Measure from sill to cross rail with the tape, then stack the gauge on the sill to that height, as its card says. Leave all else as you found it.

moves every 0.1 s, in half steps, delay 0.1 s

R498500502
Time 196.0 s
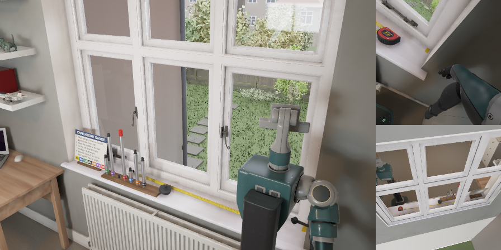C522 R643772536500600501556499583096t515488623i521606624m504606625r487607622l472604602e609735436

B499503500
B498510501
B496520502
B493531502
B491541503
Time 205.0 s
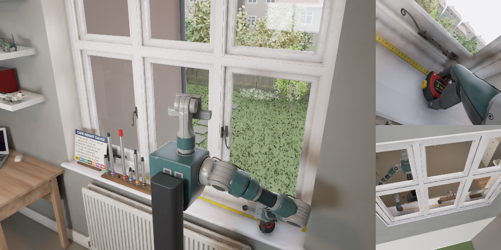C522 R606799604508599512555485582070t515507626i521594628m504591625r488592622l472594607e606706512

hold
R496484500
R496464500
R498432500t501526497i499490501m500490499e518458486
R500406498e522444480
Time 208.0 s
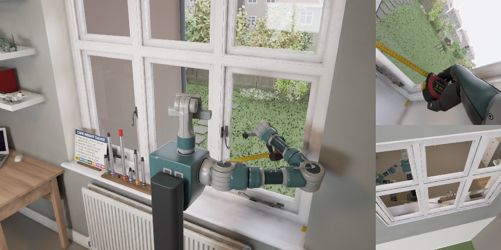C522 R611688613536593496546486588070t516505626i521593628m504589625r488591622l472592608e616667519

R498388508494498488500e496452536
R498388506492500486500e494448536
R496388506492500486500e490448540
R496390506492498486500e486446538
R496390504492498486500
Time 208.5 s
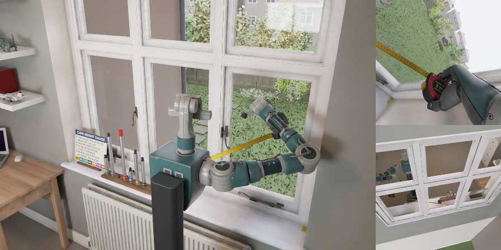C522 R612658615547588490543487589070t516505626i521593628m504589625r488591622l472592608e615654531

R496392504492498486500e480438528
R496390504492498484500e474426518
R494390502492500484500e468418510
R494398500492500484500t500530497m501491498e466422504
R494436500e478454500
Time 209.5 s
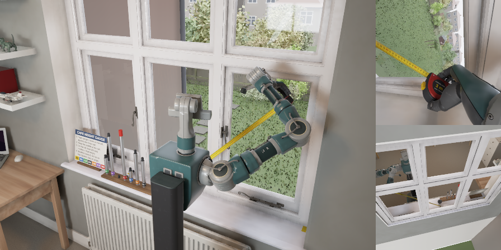C522 R613624616561578483540489591070t515505626i521593628m504589625r488591622l472592608e605629539

R490496498
R490496498
hold
hold
hold
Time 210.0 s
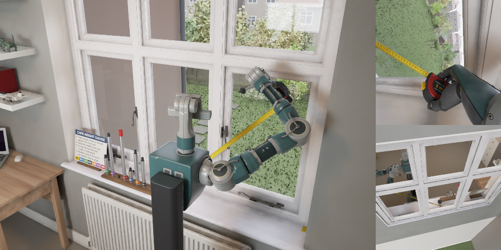C522 R612623616561578483540489591070t515505626i521593628m504589625r488591622l472592608e605628539

R496452500496498492500e482470502
R494408502492498486500e462440506
R488388502490498482500e452434514
R490392502490498482500e452444520
R494396502490498480500i499491500e452452520
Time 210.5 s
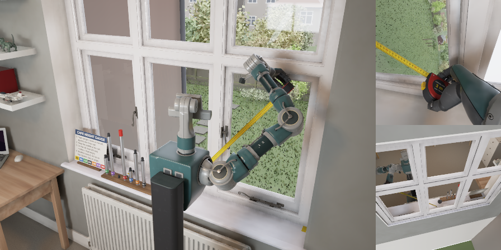C522 R612605616568570479538491592070t515505626i521593628m504589625r488591622l472592608e598618541

R498398500488498480500e450454522
R496400500488498480500e446456522
R492400500488498478500e444458522
R490404500488498476500e442462522
R490410500486498474500e444468520
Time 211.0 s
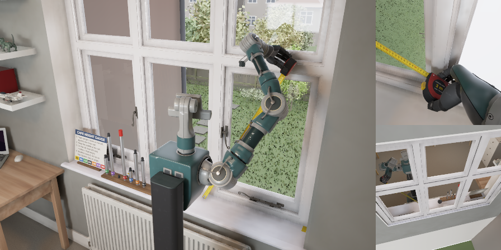C522 R612577616580553473535495594070t515505626i521593628m504589625r488591622l472592608e583605547

R492420500486498472500e450476518
R494430500486498472500
R494442498486500472500
R494454500486500470500
R494468500488498472500
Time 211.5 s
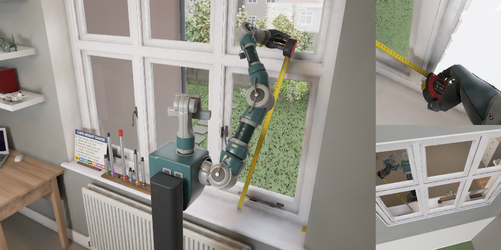C522 R612557616590528468534500594070t515505626i521593628m504589625r488591622l472592608e569598552

R494482500488498476500
R496492498490500482500
R496496498494500488500
hold
hold
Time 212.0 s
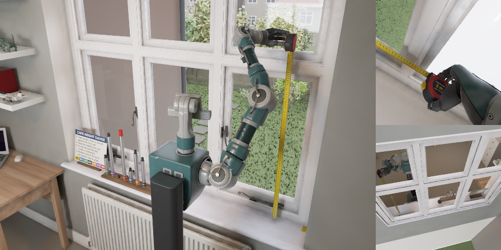C522 R612553616594509467533502594070t515505626i521593628m504589625r488591622l472592608e571598550

hold
hold
hold
hold
hold
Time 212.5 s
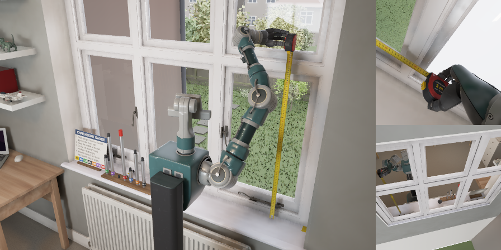C522 R612553616594509467533502594070t515505626i521593628m504589625r488591622l472592608e571598550

hold
hold
R496500498
Rt502530497i499492500m501490499
hold
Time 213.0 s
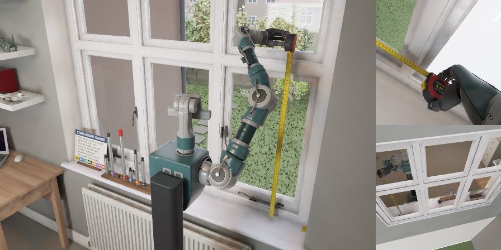C522 R612553616594509467533502594070t515505626i521593628m504589625r488591622l472592608e571598550

hold
hold
R498498504
R502500510
R508504522498498500500
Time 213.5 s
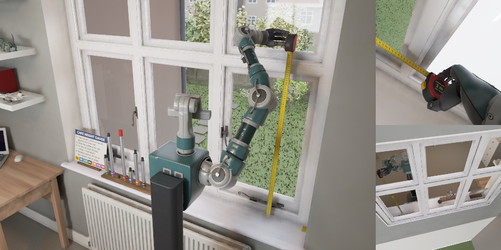C522 R613553617594509467533502594070t516505626i521593628m505589625r488591622l472592608e571598551

R512506530498496500500
R514506534
R514506532500498500500
R508504524498498500500
R504502514
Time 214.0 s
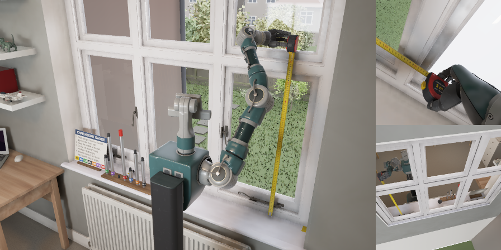C522 R617555625594510469531504595070t516505626i521593628m505589625r488591622l472592608e569600557

hold
R496498498
hold
hold
hold
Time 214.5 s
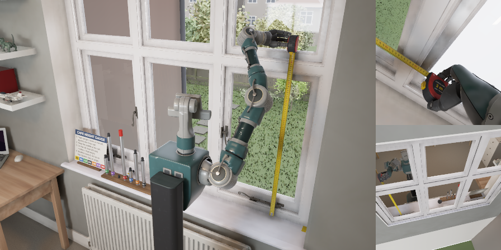C522 R618556626595509469531504595070t516505626i521593628m505589625r488591622l472592608e569601558

R494502500
R494508498
R496510498
R496510498
R496508498
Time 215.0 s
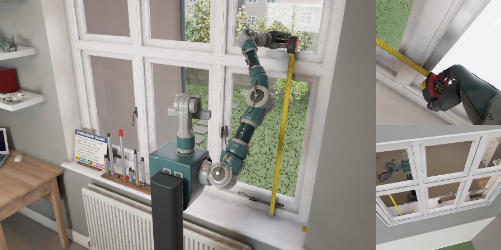C522 R618558627595509469531504595070t516505626i521593628m505589625r488591622l472592608e570601558

R494508498t500530497i499493500
R494510500
R496496500
hold
hold
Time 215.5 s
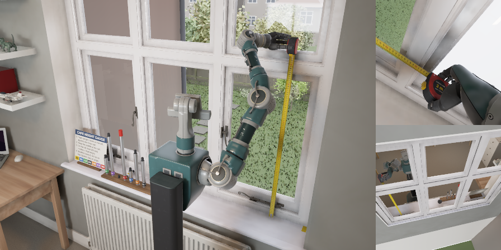C522 R618558626595509469531504595070t515506626i520593627m505589625r488591622l472592608e572602557

hold
hold
hold
R496500498
R496504500
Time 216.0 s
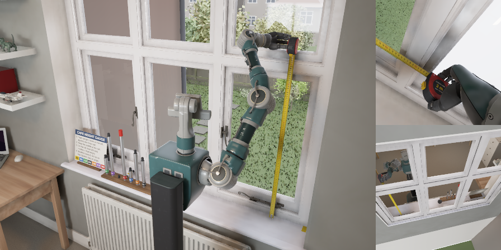C522 R618558627595509469531504595070t515506626i520593628m505589625r488591622l472592608e571602557

R494510500
R496498498
hold
hold
R494498500
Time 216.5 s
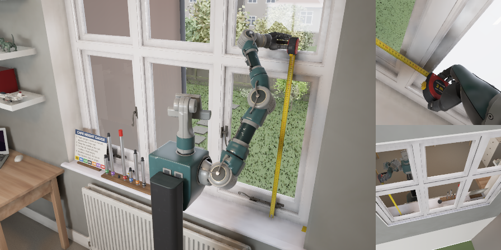C522 R619558626595509469531504595070t514506626i520593627m505589625r488591622l472592608e572602557

R492498498
hold
hold
R496498500
R496498502
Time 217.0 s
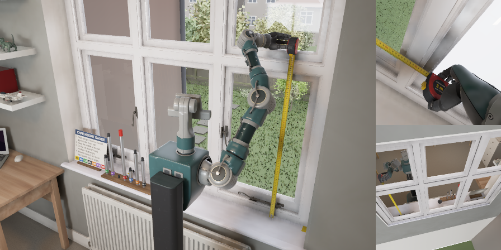C522 R618558627595509469531504595070t514506626i520593627m505589625r488591622l472592608e572602557

R496498504
R498500504
R498500504500498500500t503530497i500493500m499490499
R500500506
hold
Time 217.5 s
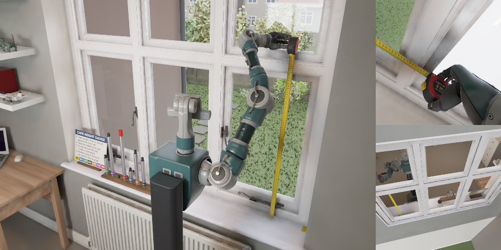C522 R619558627595509469530504595071t515505626i520593628m504589625r488591622l472592608e571602558

hold
R498500504500500500500
hold
hold
hold
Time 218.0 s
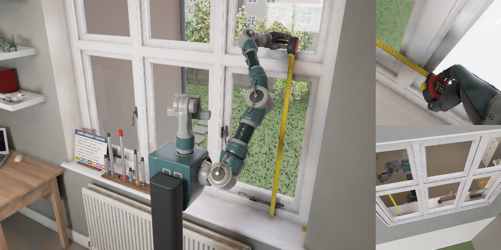C522 R619558627595509469531505595071t515505626i520593628m504588625r488591622l472592608e571602559

hold
R490490490
R480480474502498500500
R466474452504498502500
R456474436508498506500
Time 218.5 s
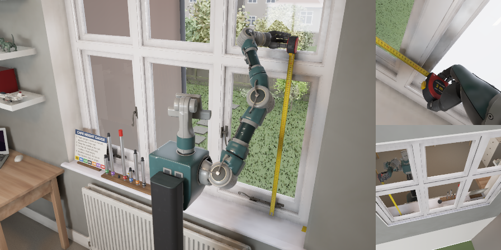C522 R617556625595510470530505595070t516505626i520593628m504588625r488591622l472592608e571601557

R468488452512500516500
R486510482516500526500t500531497i501494500m500491499
R496534506516502532500
R500548508516502532500
R500560500516502530500e534516486
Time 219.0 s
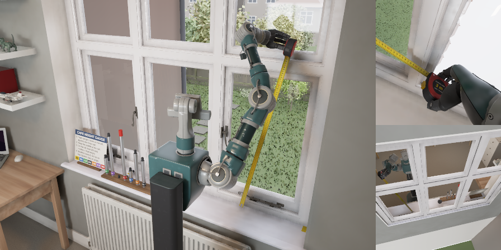C522 R612560618590533472530498595070t516506626i521594627m504589625r488591622l472592608e571599553

R498570492516500528500e548522478
R498580490516500528500e558532478
R498588494516502526500t500529497m500490499e562540480
R498594500514502524500e562546480
R496598502514502524500e560552480
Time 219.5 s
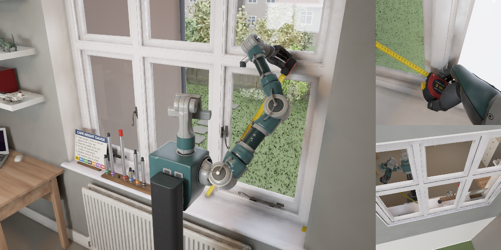C522 R613585617577560480532491594070t515506626i521594627m504589625r488591622l472592608e588609546

R496598498514502522500e558554478
R496600494512502520500e554558476
R496602494512502520500e550558476
R498602496512502520500e548560474
R496602496512502520500e544560472
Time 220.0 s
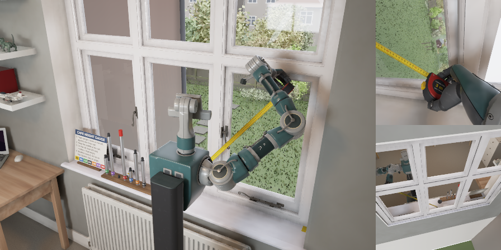C522 R613611617566574486535486593070t515506626i521594627m504589625r488591622l472592608e600621541

R496604496510502520500e540562470
R496604496510500518500e536564466
R496606494510500516500e532564464
R496606494510502516500e528562462
R496604494510502516500e524558460
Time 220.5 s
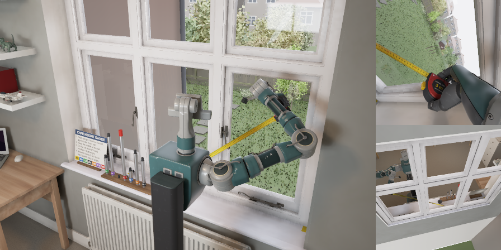C522 R612641616553585494538483591070t515506626i521594627m504589625r488591622l472592608e610638532

R496604494510502516500e520558458
R496606492510500516500e516558456
R494608492510500516500e512554454
R494606490510502516500
R494606490508502514500
